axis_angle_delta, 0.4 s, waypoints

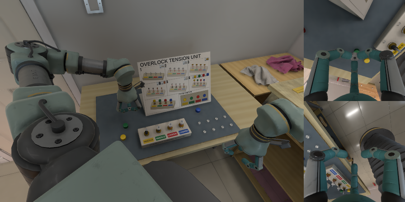R 464 1 137, 0 0 -100, -99 -12 0, 36, tips 0 -26 132, 23 13 133, -23 13 133. L 313 479 110, 0 1 -100, 47 -88 0, 15, tips 0 16 132, 14 -7 131, -13 -8 132. Base. Head 47 46. Camera 80 62 664, 47 50 -73, 73 -68 0

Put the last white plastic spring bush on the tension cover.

right position: 0.0 0.0 0.0; thumb: 0.0 0.0 0.0; index: 0.0 -0.1 0.0; middle: 0.0 0.0 0.0
left position: -0.5 -10.5 -0.5; rotation: -0.17 0.00 0.99 3.6; gripper: 0.0; thumb: 0.0 -0.3 -0.2; index: -0.5 0.3 -0.3; middle: 0.5 0.4 -0.4
base: 0.0 0.0 0.0
